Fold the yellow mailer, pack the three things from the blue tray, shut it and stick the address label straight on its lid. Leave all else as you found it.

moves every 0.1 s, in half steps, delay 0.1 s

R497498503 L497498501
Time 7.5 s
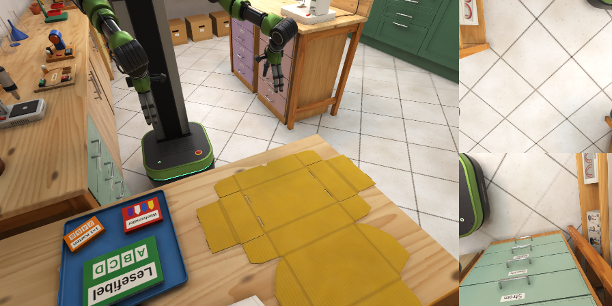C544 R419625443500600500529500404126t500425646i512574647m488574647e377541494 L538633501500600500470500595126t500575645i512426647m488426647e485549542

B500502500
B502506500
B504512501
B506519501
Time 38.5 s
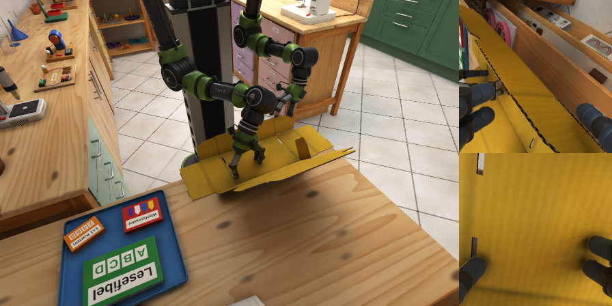C544 R506653392506600498575497566085t500448645i512552645m488548646e449599459 L542642444442558443549581534071t500545646i512457647m488457647e517598538

L491464418493528495500
L467470419493528495500t500499500
L446482429493528495500
L428492443495524496500t500498500
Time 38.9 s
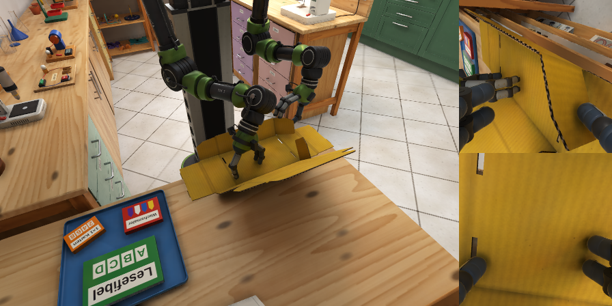C544 R506653392506600498575497566085t500448645i512552645m488548646e449599459 L541636432435558451555580523071t500545646i512457647m488457647e526601529

L418506463495520496500
L412516482495516496500t500498500
L413526506495512496500
L422530519495510496500
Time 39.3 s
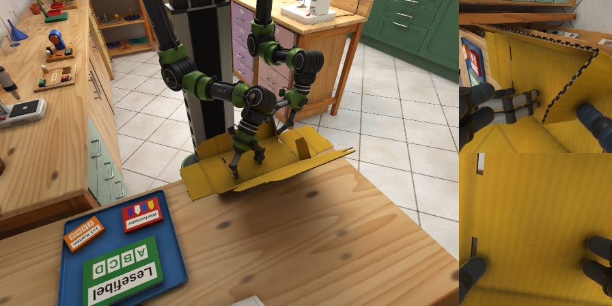C544 R506653392506600498575497566085t500448645i512552645m488548646e449599459 L528637426432559457559579515070t500544645i512457647m488457647e529601529

L448524519
L481506509t500499500
L520478493
L544450488
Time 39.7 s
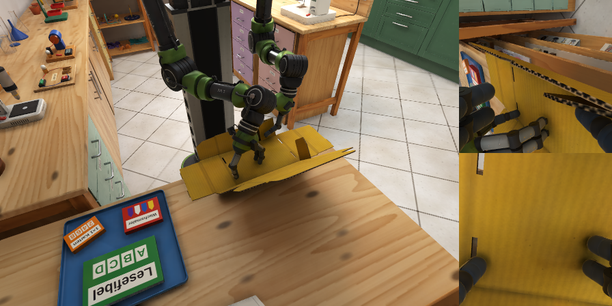C544 R506653392506600498575497566085t500448645i512552645m488548646e449599459 L520640429431560459561578511069t500543645i512457647m488457647e529601533

L548426501
R496514505 L539414516
R494488504 L528410527t500501500
R494460504 L531418530
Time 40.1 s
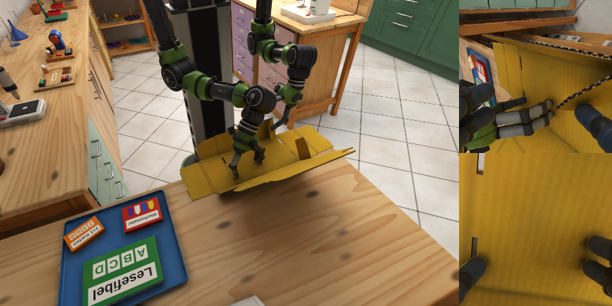C544 R506653392506600498575497566085t500448645i512552646m488548647e449600459 L527629429431559458561578511069t500543645i512457647m488457647e528601530

R494432504i500498501m500501500 L559442536
R497418503t500499500i500501500m500502499 L579468538
R498440504i500501500 L567486531
R499468502m500501500 L540496519
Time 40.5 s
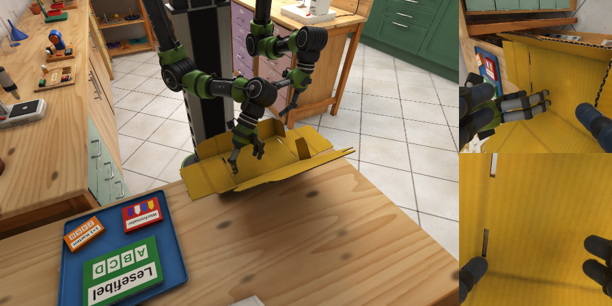C544 R505644392505600498575498566084t500449645i512550646m488549647e449600459 L537620435431559458561579511070t500544645i512457647m488457647e526601528

Rm500501500
hold
hold
hold
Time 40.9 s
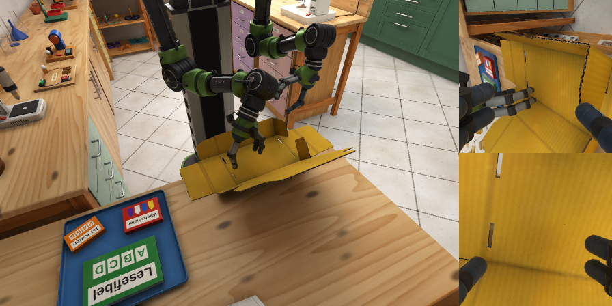C544 R505641392505600498575498566085t500449645i512550646m488551646e449599459 L540620436431559459561579511070t500544645i512457647m488457647e526601527

hold
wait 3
R490496518507478499500t500494500i500506500m500505500 L535518515506490501500t500506500i500494500m500494500
R481490533513454499500t500486500i500514500m500514500 L573538529513480501500t500508500i500493500m500493500
R474488545519436497500t500479500i500521500m500521500 L605552540519472502500i500494500m500494500
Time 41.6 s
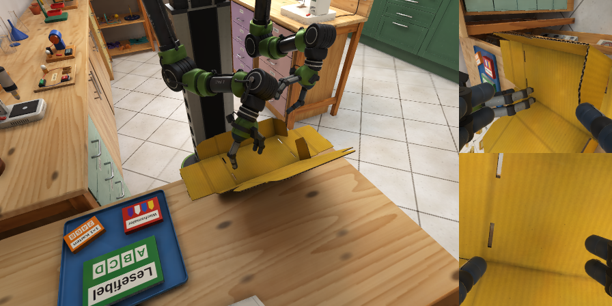C544 R505641393505600499571497570091t500445646i512553646m488553647e448600460 L542621437432560458560578514076t500547646i512454647m488454647e526601527

R472486549520428498500t500484500i500516500 L615558542521470502500
R472486551523426497500t500491500i500509500m500509500 L618562544522470500500t500501500
R472488551522426499500t500497500 L616568545520474500500
R472488551522426499500 L610576547517478501500
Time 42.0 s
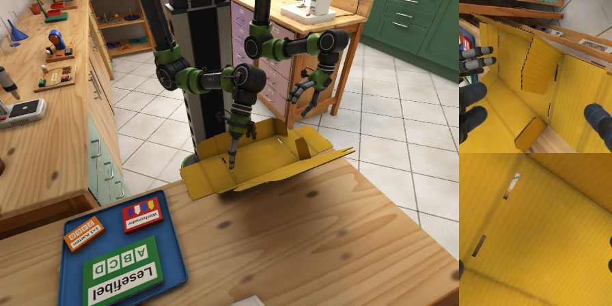C544 R501639401504599513540487591126t500426646i512573647m488573647e441601465 L560630443438563454555577531084t500552646i512450647m488450647e527602522

R472488551521426496500 L602584550513484499500
R472486551521426496500 L595592552
R472490551521428496500 L588598553
R475502548520432498500 L579602549
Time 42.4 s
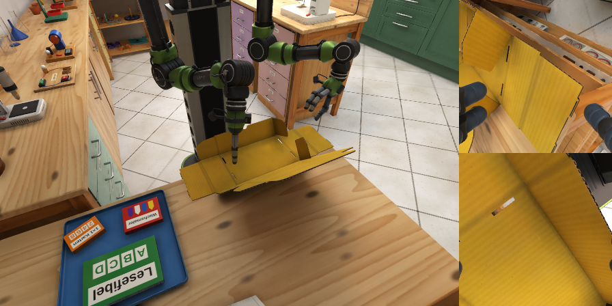C544 R496637410497597525500475597126t500426646i512573647m488573647e436602469 L577644451441566453552575541084t500552646i512450647m488450647e531602518

R477522543519440497500 L571608543501498498500
R485544530513458499500 L548612529
R491560516 L524612515
R495566507 L493600497
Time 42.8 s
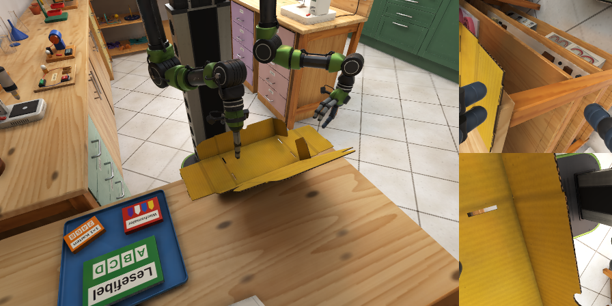C544 R493641416489594532471466590126t500426646i512573647m488573647e433602472 L588661457441566453551575541084t500552646i512450647m488450647e536602515

R498560504501500498500 L468582482
R507542505501518498500 L445552472
R516526509500536500500 L431524468
R524524510504550502500t500498499 L446506475
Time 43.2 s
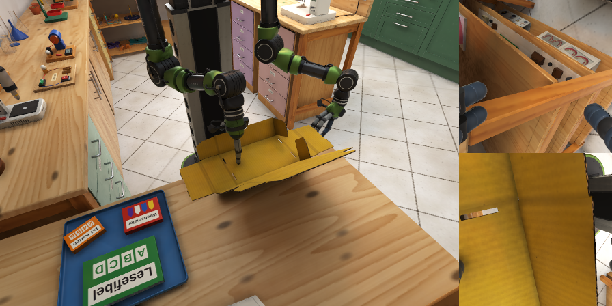C544 R494647416491595530473469591126t500428646i512573647m488573647e431602473 L583673454442566453552575541084t500552646i512450647m488450647e534602516

R529522508508558501500t500498499 L468500482
R531520504510562502500t500498499
R530520502513562501500
R529520499513562501500t500498499 Li500499500
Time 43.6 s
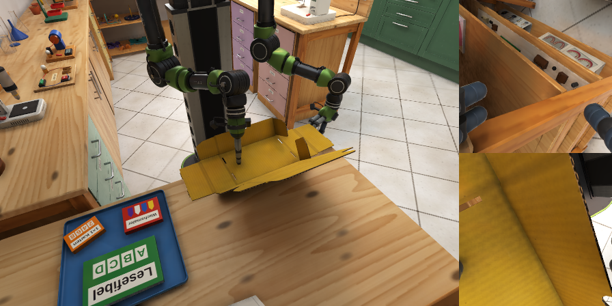C544 R499648417502596529501471596126t500427646i512573647m488573647e433602471 L578674452442567453552575542084t500552646i512450647m488450647e532602517

R526518496513560501500
R517518496513544501500
hold
Rt500501501
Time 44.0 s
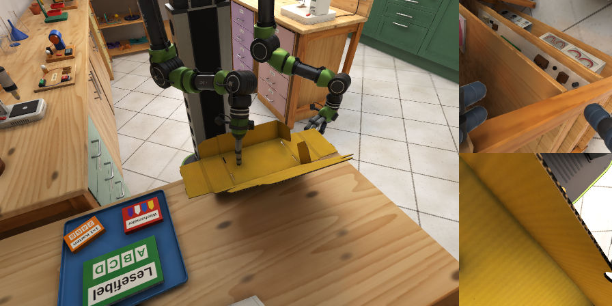C544 R504648416510595528527470592126t500424644i512573647m488574646e436602469 L578674452442567453552575542085t500552646i512450647m488450647e532602517

Rt500502501
Rt500502502
Rt500503502 L498498499
Rm500498500
Rt500504502
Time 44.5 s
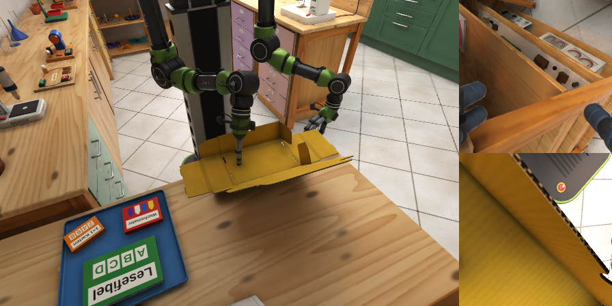C544 R505648416510596527529471591126t500424645i512573647m488573646e437602469 L578674452442567453552575542085t500552646i512449647m488450647e532602517

L499498497
Rt500505502m500499501
Rm500499501
hold
Rt500505502
Rt500506502
Rm500497501
L503496493500506500500
